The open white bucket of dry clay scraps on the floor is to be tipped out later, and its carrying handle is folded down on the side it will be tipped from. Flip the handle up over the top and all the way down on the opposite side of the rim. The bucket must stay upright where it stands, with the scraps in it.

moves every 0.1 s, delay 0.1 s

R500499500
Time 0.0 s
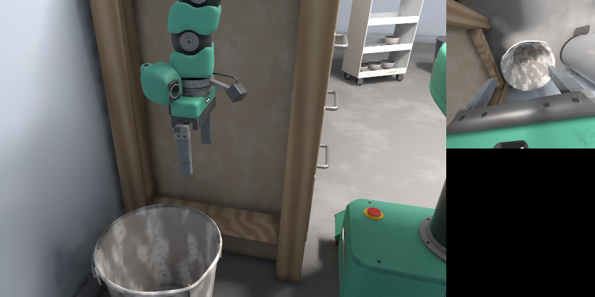C528 R486584401501600500475500403110e518466400

hold
R499500499500498500500
R496501497499495501500
R493503495499493501500
R491504494499490501500
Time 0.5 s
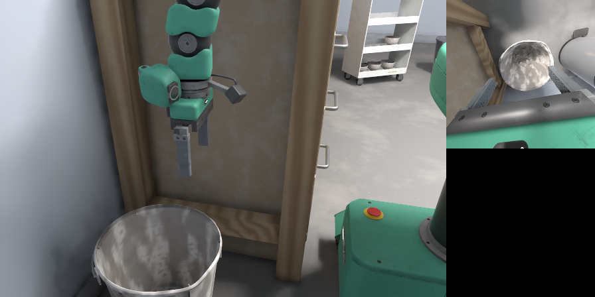C528 R484585399500600499481499402110e517468400

R488506492499487502500
R486507491498485502500
R485509490498482502500
R483511491498480503500
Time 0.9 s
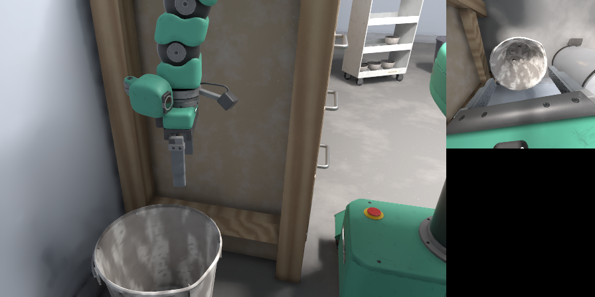C528 R479588396499600497500497400110e515471399

R481514492499478504500
R479515493499476505500
R479516494500475505500
R479518498501474505500
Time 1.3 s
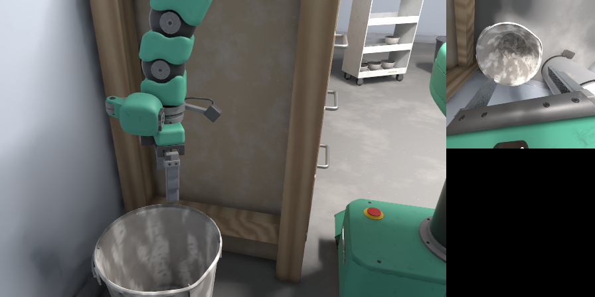C528 R470595393495600494535496406110e510479399

R479520501502473505500
R479520504503472505500
R479521507504471506500
R480522511505471506500
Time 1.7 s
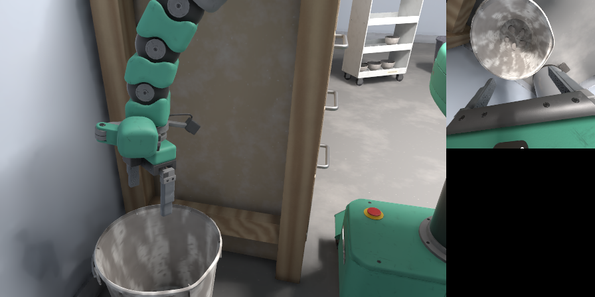C528 R460605394490599495574504433110e505493401

R482522514506471505500
R483523518507472504500e494527498
R485522522508472504500
R486524527511469504500
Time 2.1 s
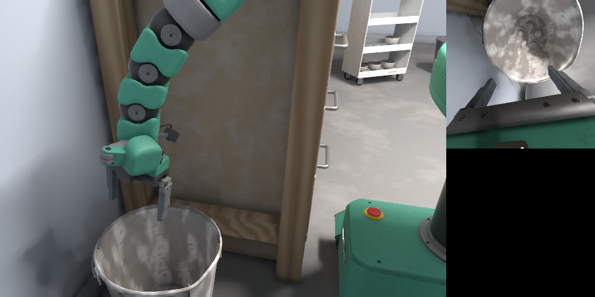C528 R452615400486599499594513469110e502505402

R488522530512472503500
R490515527512474502500e502525493
R491514528512476501500e505526488
R492513532513475501500e506527492
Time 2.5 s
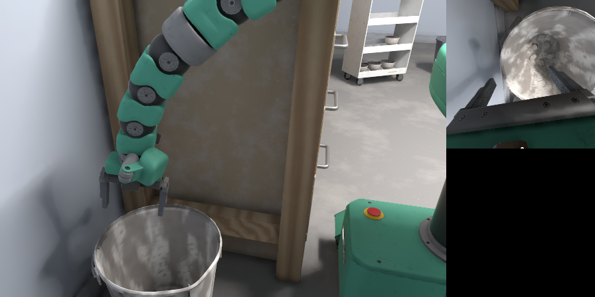C528 R447624412482598508598517510110e502516402

R495511531512478501500
R495507526511481500500e504518500
R495506524511483499500e504517498
R496503521510486500500e504513498
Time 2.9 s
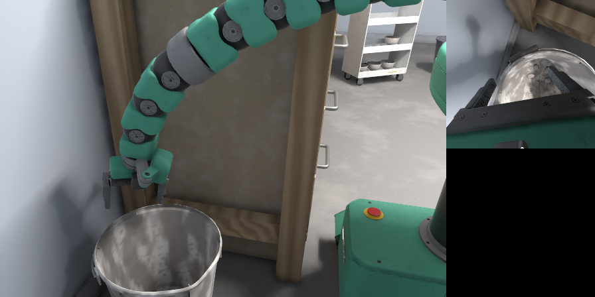C528 R445628425478596518590512542110e503524403

R497502517508488500500e503513499
R498501514507491499500e503509498
R499500512505493499500e502508500
R499499506503495500500e502505499
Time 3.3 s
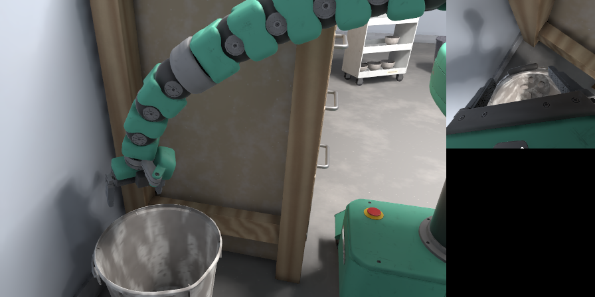C528 R443629431476594524583507556110e504528404

Re501503499
hold
hold
hold
hold
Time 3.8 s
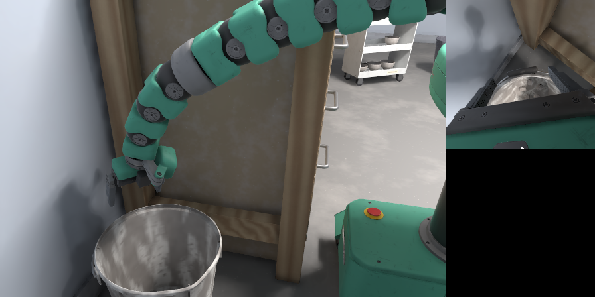C528 R443629432476594525582506557110e505529403

hold
R501497500
hold
R500497500
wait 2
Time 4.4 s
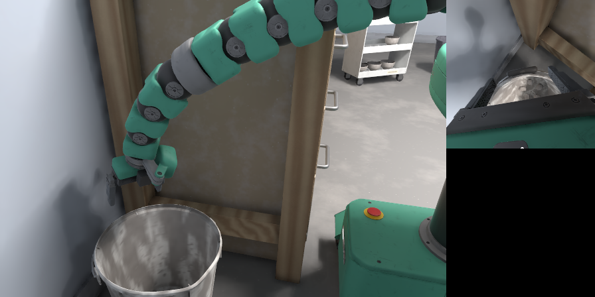C528 R443629432476594525582506557110e505528403

R500499500
R500503500
R501508500e499510500
R501510500e500512500
R500506500e499509501
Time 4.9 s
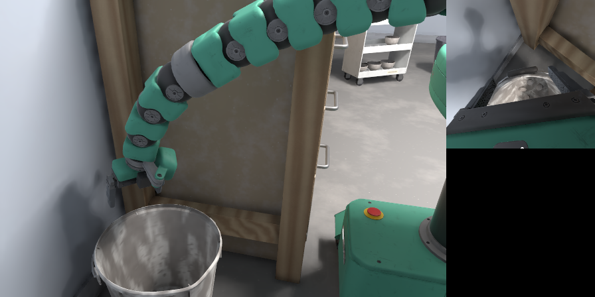C528 R444632432476594525582506557110e505532403

Re499502501
hold
hold
R497513502e498515506
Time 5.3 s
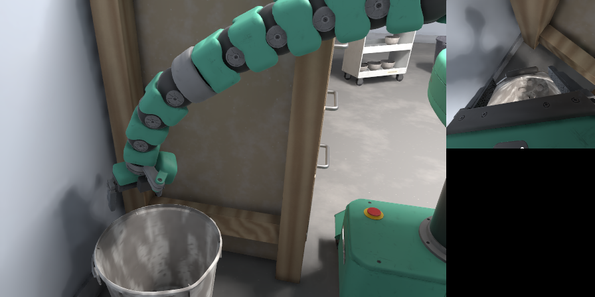C528 R443633432476594525582506557110e505532404

R494525503501499499500e495530511
R495525503e498527511
R497515502500500500495
R499509501
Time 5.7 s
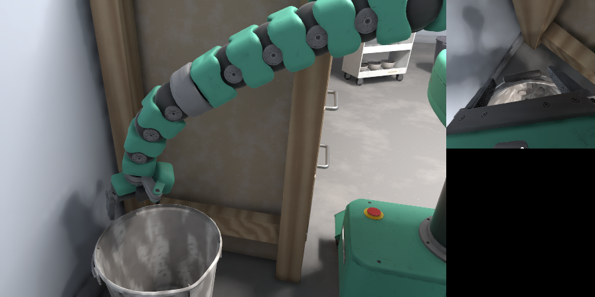C528 R441642433477594526581504558110e503543407

R500507499499500501490
Re499501505
R501501500
hold
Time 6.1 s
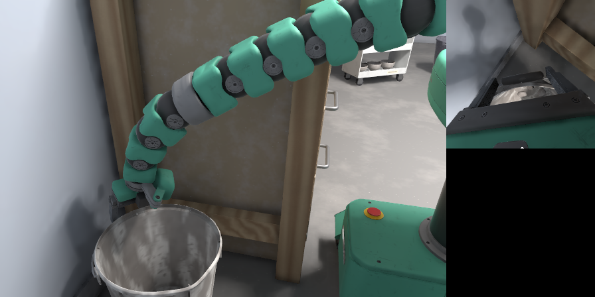C528 R441645433476594525582505558100e503545409

R501499500
R500498500500500500487
hold
hold
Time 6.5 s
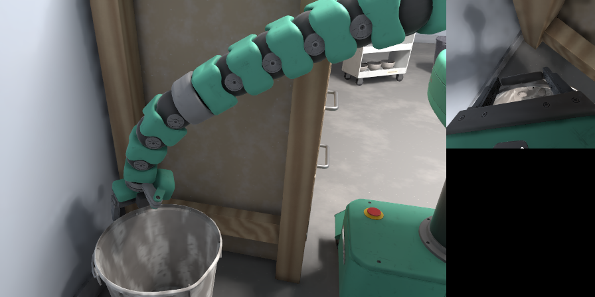C528 R441645433476594525581506558090e503545409

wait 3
R501491499502500500500
R501482499503500501500
R502473497504500501500
R502466495504500502500
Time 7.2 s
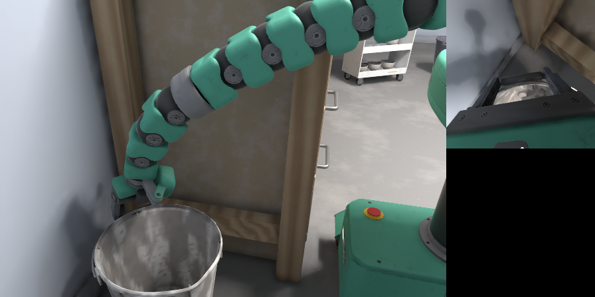C528 R442639432475593528581504558090e503537405

R506461490504500501500
R509458486503501500496
R513460480501501499508
R514462476500501498500
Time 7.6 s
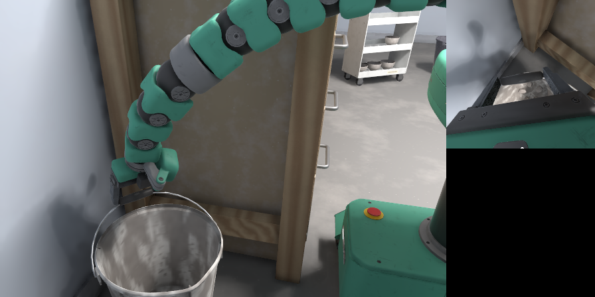C528 R445624428474591532581503558090e504524400

R517467472499502498500
R519471470499502498500
R522476466499501498500
R523482465499501498500
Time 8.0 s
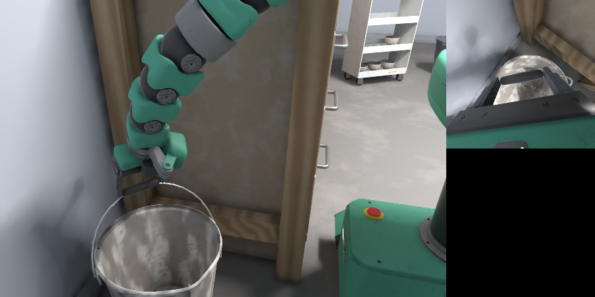C528 R454610414477592532582501557090e510504390

R525488463
R526493462499500499500
R525500463
R525505464
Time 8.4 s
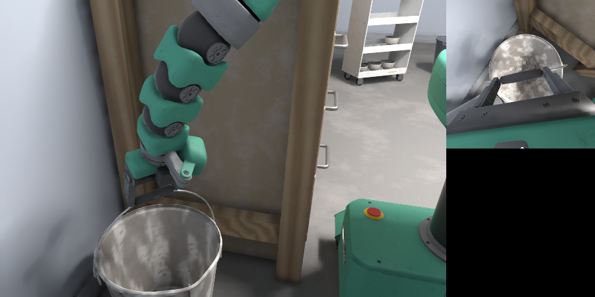C528 R464607399478592532582500557090e516498380

R525512464
R523517466e514513472
R521522469e513519471
R520527472
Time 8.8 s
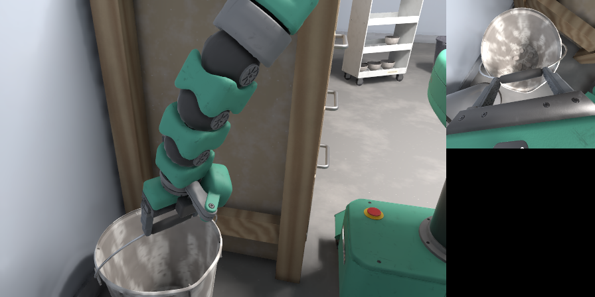C528 R475614384478592531582500557090e523503368

R517531475
R514534479
R511533484499500499500
R508530489
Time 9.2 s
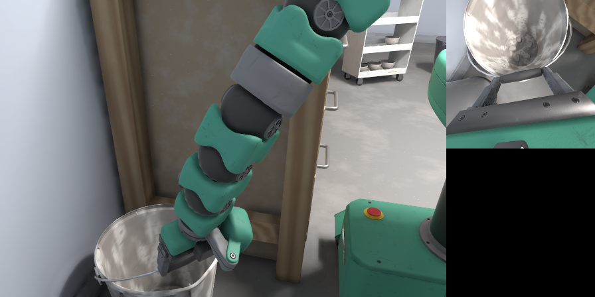C528 R481627375478592531582500557090e525512359

R505525493
R503520496500500500516
R501512498
R500506500
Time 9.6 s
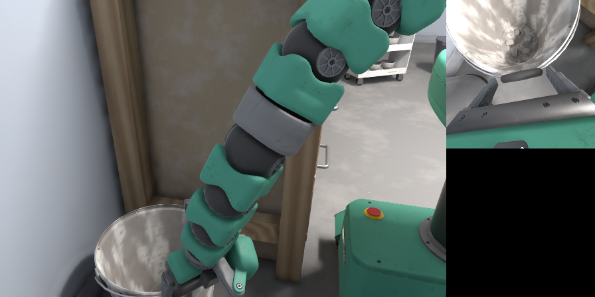C528 R483638372479593531582500557106e525523354

hold
hold
hold
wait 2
R503487496
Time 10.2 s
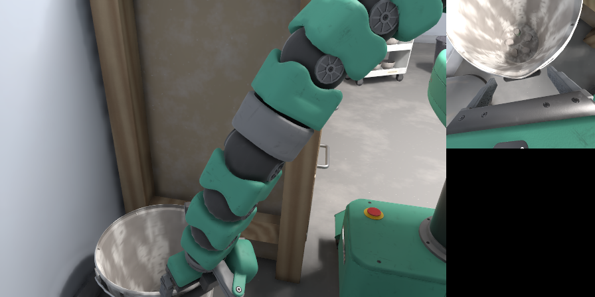C528 R483639372479593531582500557106e525524354

R505474493
R506462491
R505455491e513462503
R506454491500501500500
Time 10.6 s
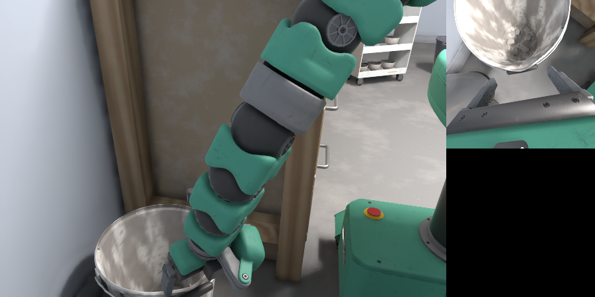C528 R485625369479593531582500557106e529511355

R506459492
R503475496
R501490499
hold
